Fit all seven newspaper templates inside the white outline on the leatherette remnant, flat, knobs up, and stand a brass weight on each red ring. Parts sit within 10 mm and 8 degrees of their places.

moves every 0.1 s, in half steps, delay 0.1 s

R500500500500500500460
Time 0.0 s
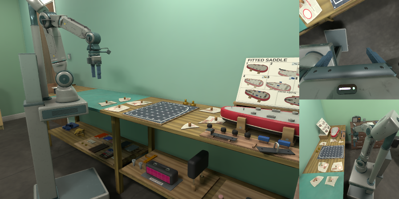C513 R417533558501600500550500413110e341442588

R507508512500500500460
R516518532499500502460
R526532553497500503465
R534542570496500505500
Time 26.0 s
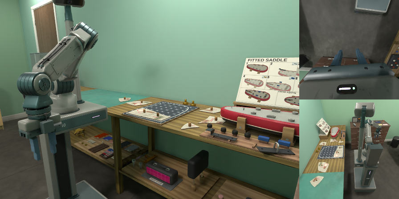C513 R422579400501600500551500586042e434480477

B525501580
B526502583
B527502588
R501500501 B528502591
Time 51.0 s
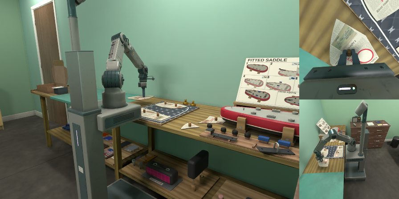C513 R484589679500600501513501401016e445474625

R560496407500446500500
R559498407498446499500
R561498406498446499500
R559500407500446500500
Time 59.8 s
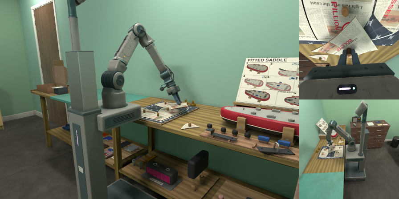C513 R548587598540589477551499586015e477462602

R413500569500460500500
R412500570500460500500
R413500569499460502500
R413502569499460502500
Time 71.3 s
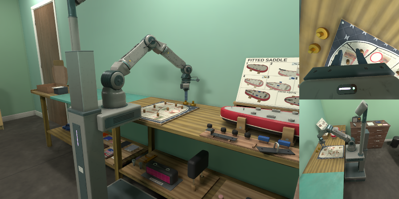C513 R569587633501600500487500401042e498481607

R562492575502448501500
R560494571500450500500
R551494563501456498500
R542496549501466498500
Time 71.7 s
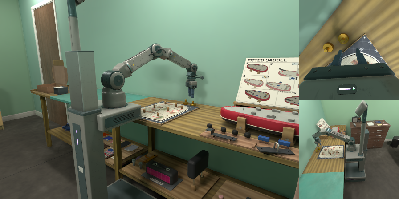C513 R583586650500600501527501404042e509499610

R523496526501482498500
R508498510
hold
hold
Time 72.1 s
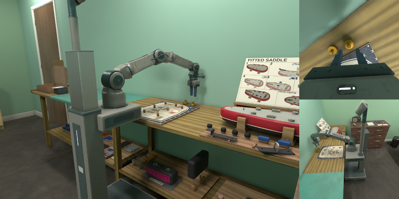C513 R586585653500600501535501406042e512505610

R502528501
R502554501
R502568501500498500500
R502558501
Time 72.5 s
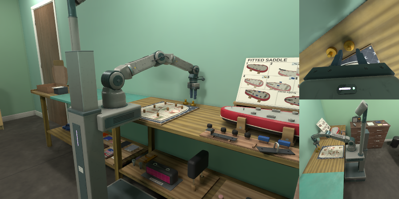C513 R586592654500600501535501406042e513507610

R500544500
R500528500
R501514498
hold
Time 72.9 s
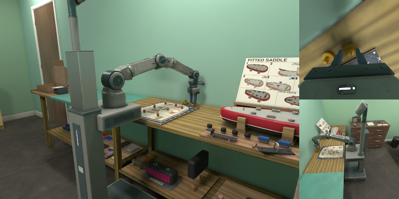C513 R586601654500600501535501406042e514513611

hold
hold
R500500500500500500460
R500500500500500500460
R500500500500500500466
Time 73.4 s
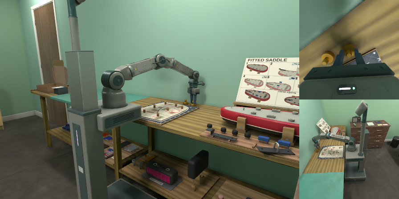C513 R586601654500600501535501406019e514513611

hold
R500484500
R500460500
R491434489
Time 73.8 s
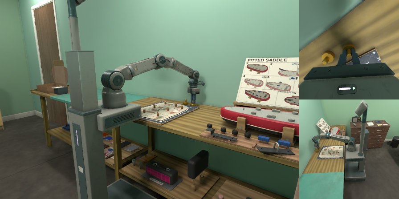C513 R586599654500600501535501406016e514513611

R472424466e466410493
R452434442
R435456425
R426480414
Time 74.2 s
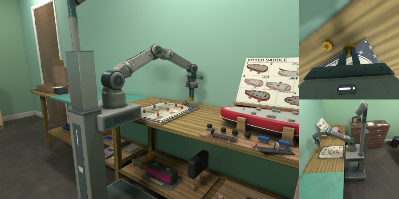C513 R578585643501600501535501406016e505490608

R424492410
R422498412
R422498412
R422500412
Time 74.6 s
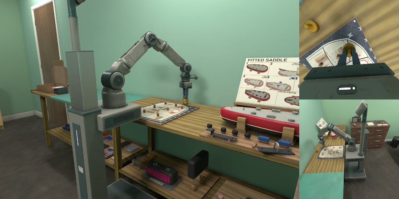C513 R562585625501600501535501406016e496473600

R424500410
R427506415
R431514420
R449528440
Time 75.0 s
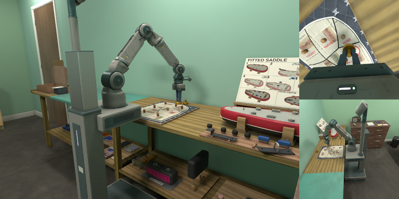C513 R549586609501600501535501407016e490464593

R475542470
R493540493
R500522500
hold
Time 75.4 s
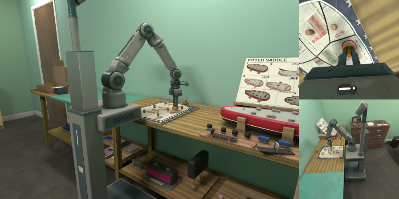C513 R543594603501600500535500407016e492464590

hold
hold
hold
R500502500
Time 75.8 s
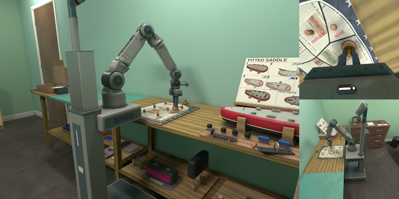C513 R544593603501600501535500406016e492464590

R501508503
R501512503
R500510500
R499508497
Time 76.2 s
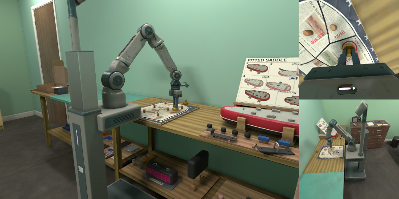C513 R544595604501600501535500406016e493465591

R498508499500500500526
R500504500
hold
hold
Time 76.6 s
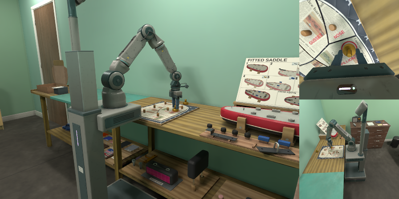C513 R544597603501600501535500406042e494466591

hold
hold
R499476502
R503454507501500498500
R515448535502500497500
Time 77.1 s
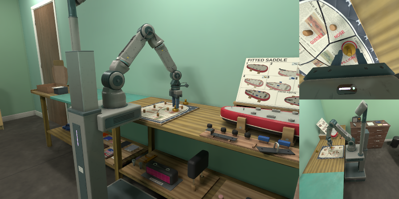C513 R544594604501600501535500406042e493465591

R528460565502500494500
R538476589503500492500
R539488598503500492500
R544494598503500492500
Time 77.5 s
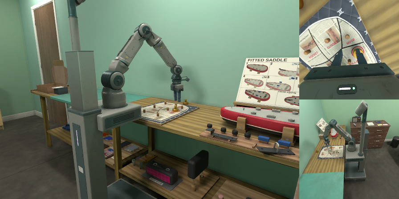C513 R549586618505600503535501406042e489464594

R542496600503500492500
R542498600504500491500
R541498599504500491500
R544498598504500491500e503548551
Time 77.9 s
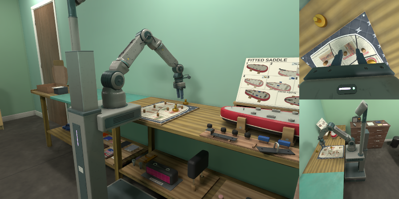C513 R558586638511599505535501406042e490471604

R542496597504500491500
R540496596504500491500
R539496591503500492500
R534498577503500492500
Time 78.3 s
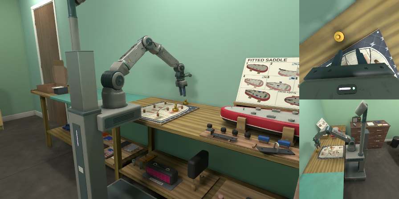C513 R566585659517598507535501406042e491482614

R525500562
R512498535502500497500
hold
hold
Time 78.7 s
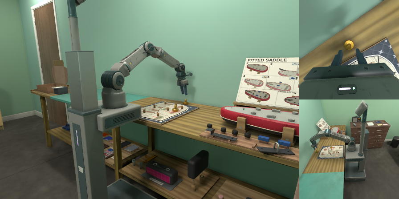C513 R571585669519598508535501406042e494491619

R501500498
R503506499
R506528502
R509550504
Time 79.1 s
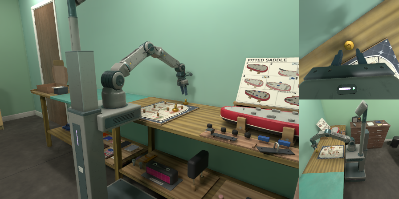C513 R571587669519598508535501406042e494492619

R511564505
R511560505
R509544501
R507530500
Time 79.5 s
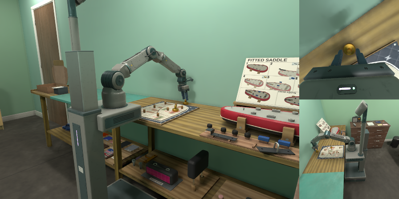C513 R573598670519598508535501406042e497499621

R503514499
hold
hold
hold
hold
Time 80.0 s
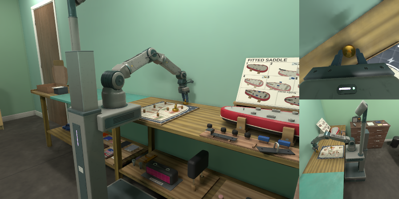C513 R574600670519598508535501406042e498501622

R500500500500500500460
R500500500500500500460
R500500500500500500473
hold
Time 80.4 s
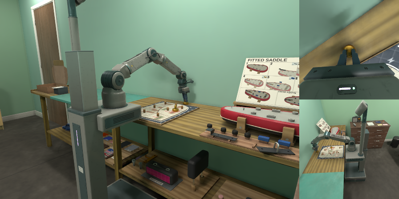C513 R574600670519598508535501406016e498501622

R500486500
R500462500500502500500
R492432494500510500500
R474414482500524500500
R448420466500534500500
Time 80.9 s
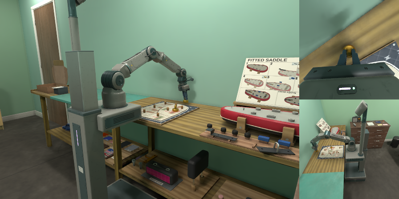C513 R573594670520598508532501405016e497497621

R423444454500538500500
R408470446500538500500
R402486442500540500500
R400494440500540500500
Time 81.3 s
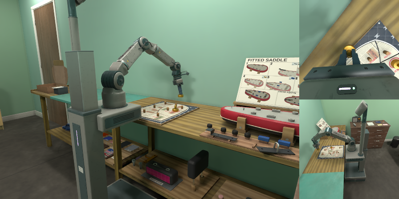C513 R559582661521598503508501400016e482481619

R399498442499538502500e417454496
R399500442499538502500e419460495
R400500440499540502500
R400498440498540499500
